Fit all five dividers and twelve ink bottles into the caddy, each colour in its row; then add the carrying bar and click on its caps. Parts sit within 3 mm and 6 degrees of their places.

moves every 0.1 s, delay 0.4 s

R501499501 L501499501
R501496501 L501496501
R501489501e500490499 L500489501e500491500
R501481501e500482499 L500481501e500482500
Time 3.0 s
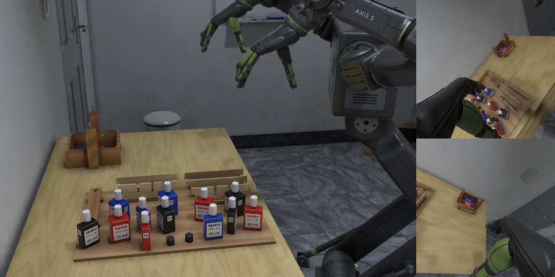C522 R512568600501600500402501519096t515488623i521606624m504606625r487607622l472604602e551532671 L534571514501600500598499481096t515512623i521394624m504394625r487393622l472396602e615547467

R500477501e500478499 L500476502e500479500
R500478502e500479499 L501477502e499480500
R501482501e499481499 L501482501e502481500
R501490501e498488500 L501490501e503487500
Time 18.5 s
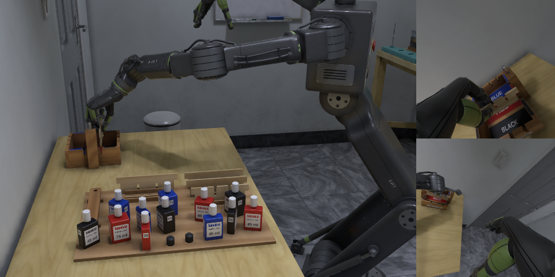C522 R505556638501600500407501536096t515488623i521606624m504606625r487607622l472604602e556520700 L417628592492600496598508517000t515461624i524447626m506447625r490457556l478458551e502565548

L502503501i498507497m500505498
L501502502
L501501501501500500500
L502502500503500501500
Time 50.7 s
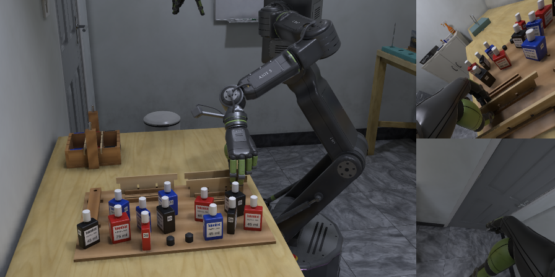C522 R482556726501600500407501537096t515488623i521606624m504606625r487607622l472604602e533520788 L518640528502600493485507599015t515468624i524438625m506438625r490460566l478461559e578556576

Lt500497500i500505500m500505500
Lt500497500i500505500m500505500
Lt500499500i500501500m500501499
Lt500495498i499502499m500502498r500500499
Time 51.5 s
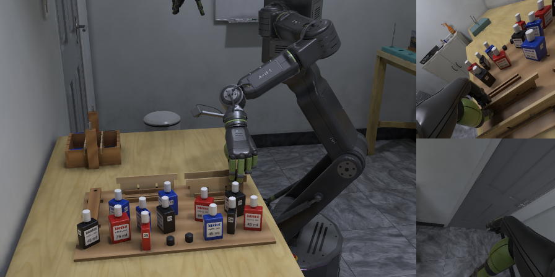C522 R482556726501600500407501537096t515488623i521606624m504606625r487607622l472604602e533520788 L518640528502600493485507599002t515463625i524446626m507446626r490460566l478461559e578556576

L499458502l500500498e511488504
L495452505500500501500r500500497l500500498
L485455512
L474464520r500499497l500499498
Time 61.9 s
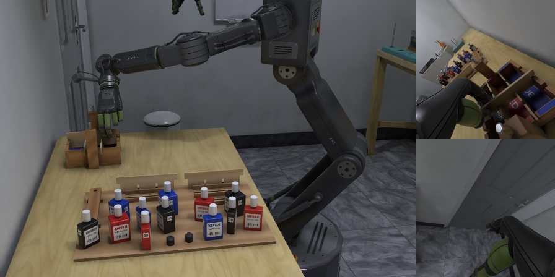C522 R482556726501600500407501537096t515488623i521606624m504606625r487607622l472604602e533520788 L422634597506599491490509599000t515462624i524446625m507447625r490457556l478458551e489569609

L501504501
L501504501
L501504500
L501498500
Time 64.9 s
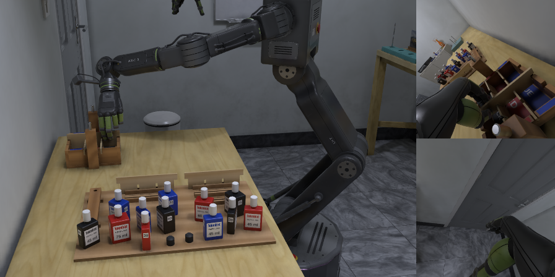C522 R482556726501600500407501537096t515488623i521606624m504606625r487607622l472604602e533520788 L422636597506600492491508599000t516461624i524446625m506447625r490457556l478458551e490571609

L501504500
L501504501
L502503501
hold
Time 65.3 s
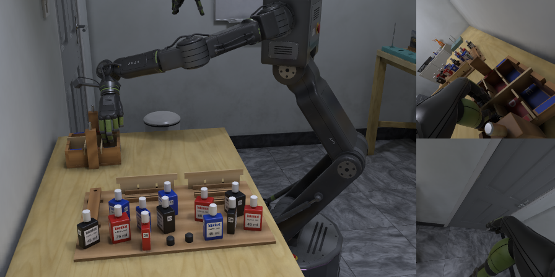C522 R482556726501600500407501537096t515488623i521606624m504606625r487607622l472604602e533520788 L422639597506599492490508599000t516462624i524446625m506447625r490457556l478458551e490572610

hold
L501499500t500494498i499503499m500502499
Lt500499500i500501500m500501500
Lt500502500i500498500m500498500
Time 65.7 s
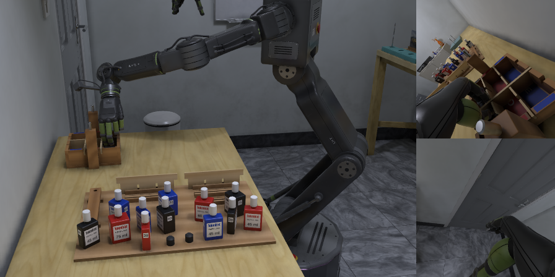C522 R482556726501600500407501537096t515488623i521606624m504606625r487607622l472604602e533520788 L422641597506600492490508599000t516461624i524446625m506447625r490457556l478458551e489573611

Lt500504500i500496500m500496500
Lt500504500i500495500m500495500
hold
Lt501500500
Lt500499500i500498500
L502492500
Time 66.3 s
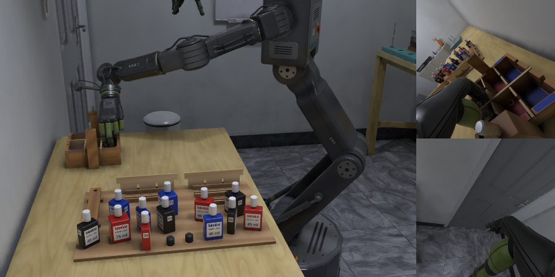C522 R482556726501600500407501537096t515488623i521606624m504606625r487607622l472604602e533520788 L422641597506600492490508599004t515464624i524445625m506446625r490457556l478458551e489573611

L502478500
L507466497t500502500i500497500m500496500r500501502l500501501
L519463490500500501500r500502506l500501503
L533469481500499501500t500503500r500502504l500501503
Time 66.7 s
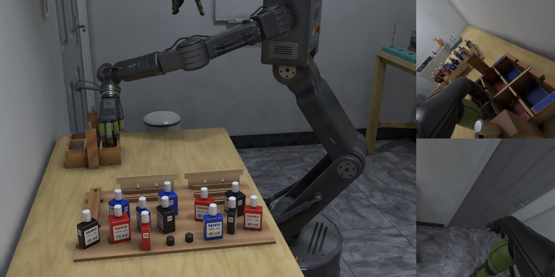C522 R482556726501600500407501537096t515488623i521606624m504606625r487607622l472604602e533520788 L422641597506600492490508599009t516466624i524441625m506442625r490457556l478458551e489573611

L543482475501499501500r500503504l501501506
L547492472r500502504l500500503
L548496471500499500500l500500503
L549496471500499500500l500500502
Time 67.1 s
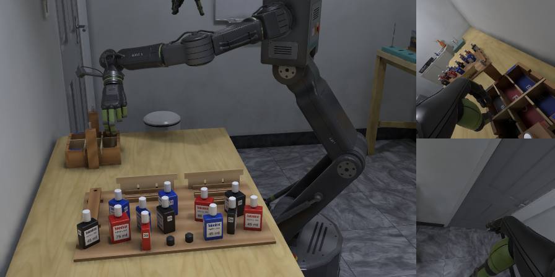C522 R482556726501600500407501537096t515488623i521606624m504606625r487607622l472604602e533520788 L427628593505600492490508599014t515467624i524438625m506439625r490458559l478459553e494568603

L548496472500499500500r500500502
L548496472501499501500
L548495471r500499501e544479482
L549495471500499500500r500499501l501501501e545482486
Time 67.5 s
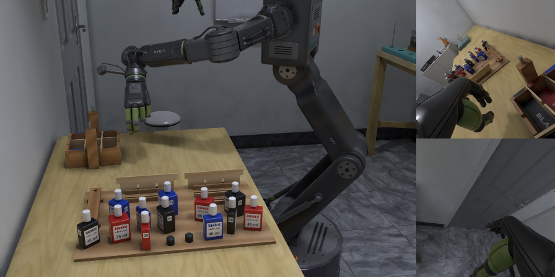C522 R482556725501600500407501537096t515488623i521606624m504606625r487607622l472604602e533520788 L447625581504600493489508599015t515468624i524438625m506438625r490461564l478460557e511562586

L549496472e545482490
L548496471500499501500e545480494
L548495471e547480497
L549495471e547483500
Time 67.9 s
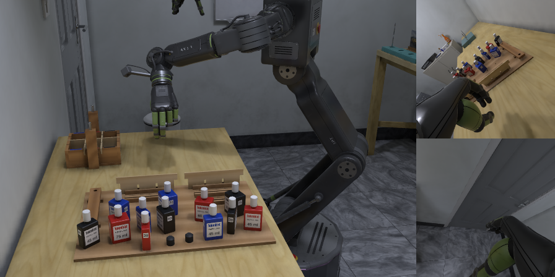C522 R482556726501600500407501537096t515488623i521606624m504606625r487607622l472604602e533520788 L468623568503600493488507599016t515468624i524438625m506438625r490460565l478460559e531552576

L548495471e544482504
L548496472500499501500e542483507
L548496472e541486509
L542499475500499501500
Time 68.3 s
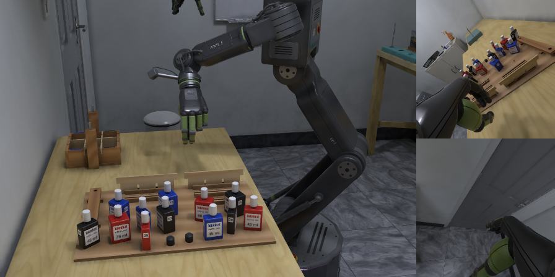C522 R482556726501600500407501537096t515488623i521606624m504606625r487607622l472604602e533520788 L489622555502600493487507599016t515468624i524438625m506438625r490460566l479461560e551544573

L528509484
L515514492
L505508497
hold
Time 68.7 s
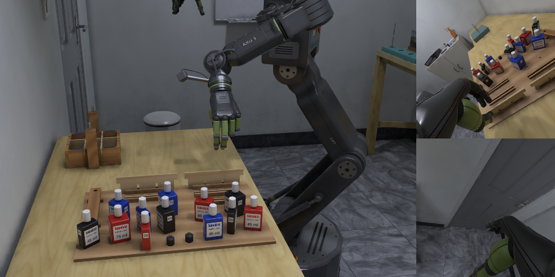C522 R482556726501600500407501537096t515488623i521606624m504606625r487607622l472604602e533520788 L512621542501600494485506599016t515468624i524438625m506438625r490460566l479461560e574536577

hold
hold
hold
L500499501
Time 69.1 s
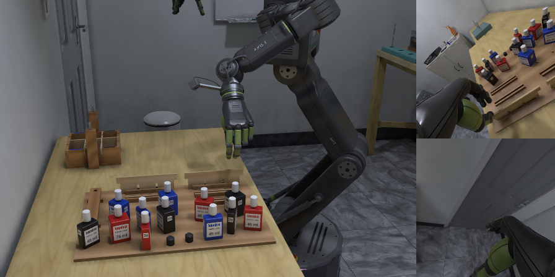C522 R482556725501600500407501537096t515488623i521606624m504606625r487607622l472604602e533520788 L516625539501600494485506599016t515468624i524438625m506438625r490460566l479461560e575536577

L499500501
hold
hold
hold
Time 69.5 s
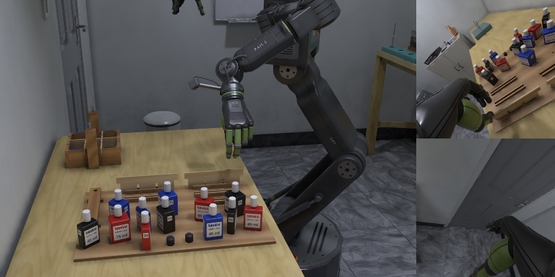C522 R482556726501600500407501537096t515488623i521606624m504606625r487607622l472604602e533520788 L515625539501600494485506599016t515468624i524438625m506438625r490460566l479461560e575536577

L501507500
L501516499
L500520499
L500521500
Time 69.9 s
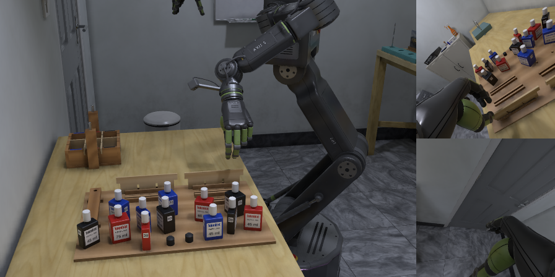C522 R482556726501600500407501537096t515488623i521606624m504606625r487607622l472604602e533520788 L515625539501600494485507599016t515468624i524438625m506438625r490460566l479461560e575536577

L501519500
L500516501
L500509501
hold
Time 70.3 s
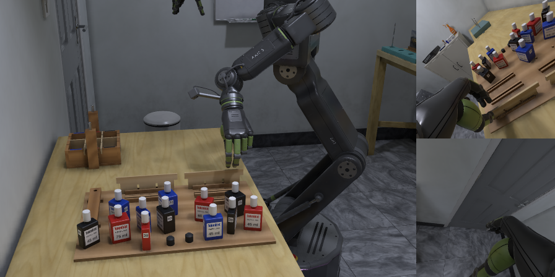C522 R482556726501600500407501537096t515488623i521606624m504606625r487607622l472604602e533520788 L515632539501600494485506599016t515468624i524438625m506438625r490460566l479461560e572539576

hold
hold
L501499502500499500500t500499500i500501500m500501500
Lt500495499i500503499m500503499r500500498l500500498
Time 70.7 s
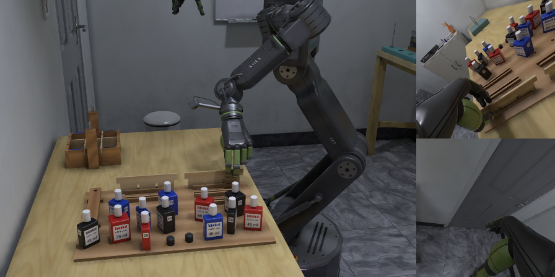C522 R482556726501600500407501537096t515488623i521606624m504606625r487607622l472604602e533520788 L515638538501600494485507599016t515468624i524438625m506438625r490460566l479461560e569542575

Lt500497500i500504500m500505500r500500501l500500501
L501498501t500497500i500504500r500500501l500500501
Lt500498501m500504501r500500501l500500501
Li500504500m500505500
Lt500497501i500504501m500505500
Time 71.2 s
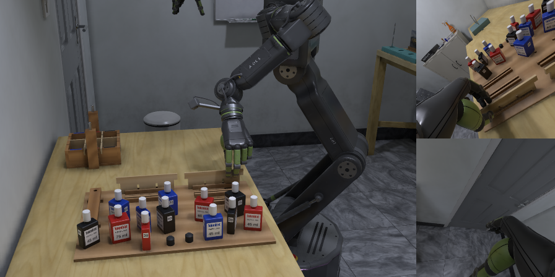C522 R482556726501600500407501537096t515488623i521606624m504606625r487607622l472604602e533520788 L516638539501600494484506599012t515466624i524439625m506440625r490460565l479461559e569542575

Lt500496500i500504500m500505499
Li500506500m500501500
Lt500496499i499502499m500502499
Lt500492497i499503498m500504498r500500498l500500498
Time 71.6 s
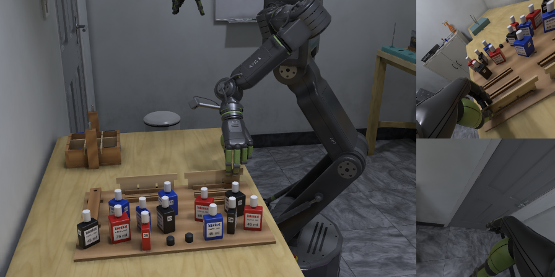C522 R482556726501600500407501537096t515488623i521606624m504606625r487607622l472604602e533520788 L516638539501600494484506599004t515464625i524444626m506446626r490460566l479461560e569541575

L500497501t501488495i498504497m500506496r500500497l501500497
L500484501
L501469500t501488496i499505498m499507497r500500497l501499497
L501456500r500500497e520485508
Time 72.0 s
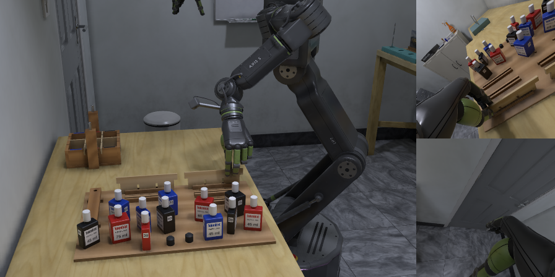C522 R482556726501600500407501537096t515488623i521606624m504606625r487607622l472604602e533520788 L516638539501600494484506599001t515462625i524447626m506447626r490460566l479461559e569541575

L498450503t501489497m499506498l500500498
L490451508r500500497l500500498
L480457515500500501500
L468472522r500499497l500499498
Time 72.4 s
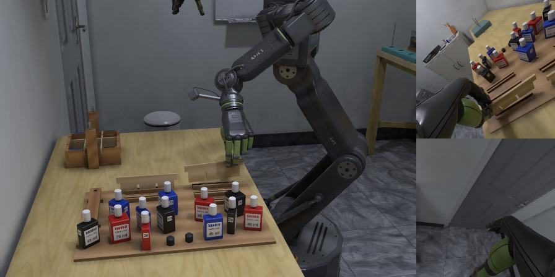C522 R482556725501600500407501537096t515488623i521606624m504606625r487607622l472604602e533520788 L516629539501600494484507599000t516461624i523447625m506447625r490460562l479460556e572538576

L460485528500500501500
L457494530
L457497531r499499498l500499498
L457498531e458519492
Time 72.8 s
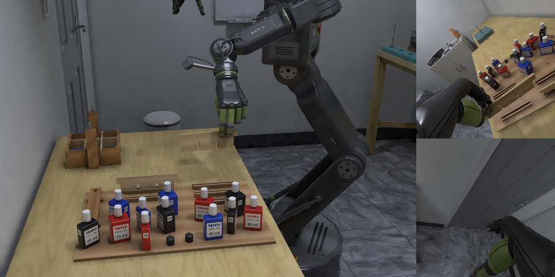C522 R482556726501600500407501537096t515488623i521606624m504606625r487607622l472604602e533520788 L509610543500600493484507598000t516462624i524447625m506447625r490460559l479460554e576532579

L458498531500500501500
L458498531r500498499
L458498531499499501500
L457498530
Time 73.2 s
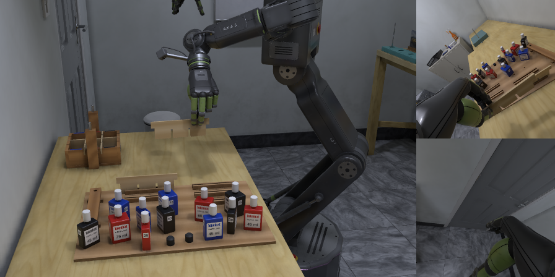C522 R482556726501600500407501537096t515488623i521606624m504606625r487607622l472604602e533520788 L488608557500600493484507598000t516462624i524447625m506447625r490459557l478459551e557538574

L458498530
L458498531500500501500
L458497531
L459497531
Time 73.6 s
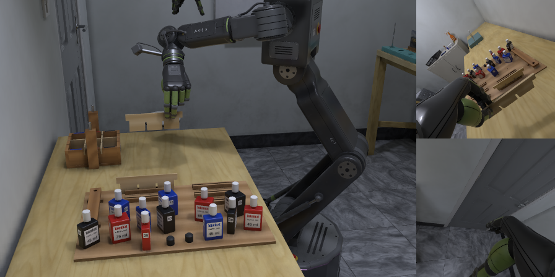C522 R482556726501600500407501537096t515488623i521606624m504606625r487607622l472604602e533520788 L469607570498600492483507598000t516462624i524447625m506447625r490457556l478458551e537547575

L459497530
L458498530e457515530
L458498530499500502500e459508533
L458498531
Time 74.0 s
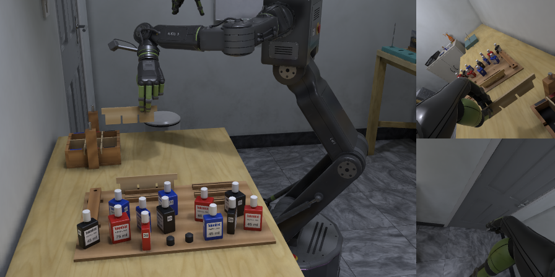C522 R482556726501600500407501537096t515488623i521606624m504606625r487607622l472604602e533520788 L449607584498600493483507598000t516462624i524447625m506447625r490457556l478458551e517558582

L461504529
L470517523
L481530515500499502500
L492532506
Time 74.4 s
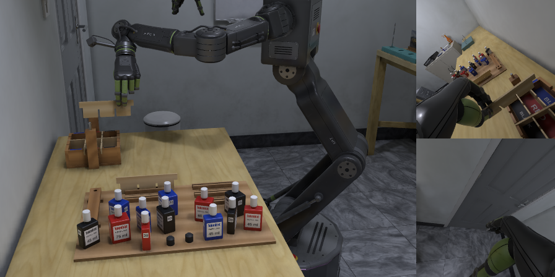C522 R482556726501600500407501537096t515488623i521606624m504606625r487607622l472604602e533520788 L430607597497600492483507598000t516462624i524447625m506447625r490457556l478458551e498564597

L499525501
L501513500
hold
hold
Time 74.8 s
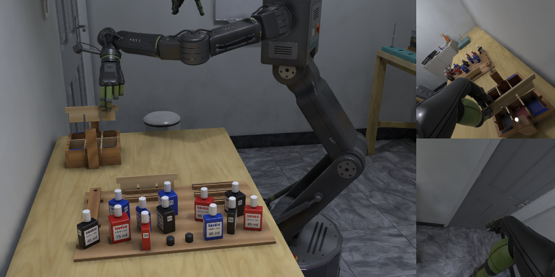C522 R482556726501600500407501537096t515488623i521606624m504606625r487607622l472604602e533520788 L420616604496600492482507598000t516462624i524447625m506447625r490457556l478459551e491567607

L502498501
hold
L502501500500502500500t500488496i499505499m500506497
L502503500500503501500
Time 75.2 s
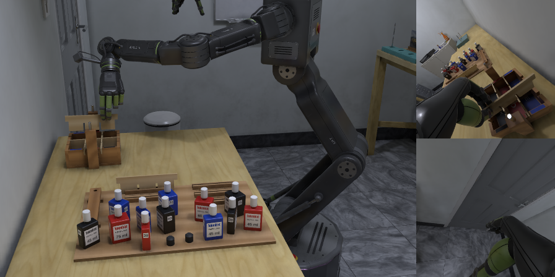C522 R482556726501600500407501537096t515488623i521606624m504606625r487607622l472604602e533520788 L420621604496600492482507598000t516462624i524447625m506447625r490457556l478459551e490570608

L503504500500503501500
L503503500500503501500
L503503500501503501500
L502503500501503501500
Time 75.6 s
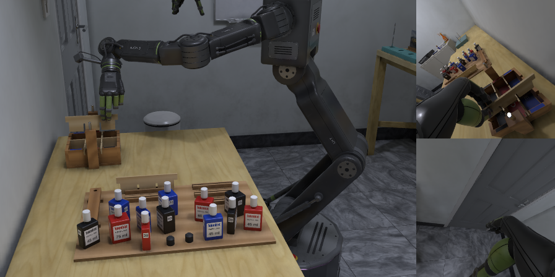C522 R482556726501600500407501537096t515488623i521606624m504606625r487607622l472604602e533520788 L420622604495600492484507598000t516461624i524446626m507447625r490457556l478459551e491571607

hold
hold
hold
hold
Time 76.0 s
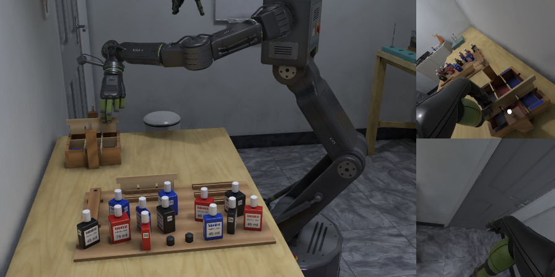C522 R482556726501600500407501537096t515488623i521606624m504606625r487607622l472604602e533520788 L421624604494600493488506599000t516461624i524446626m507447625r490457556l478459551e492571606

hold
L502498500
hold
L502498500
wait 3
L502499501499499501500
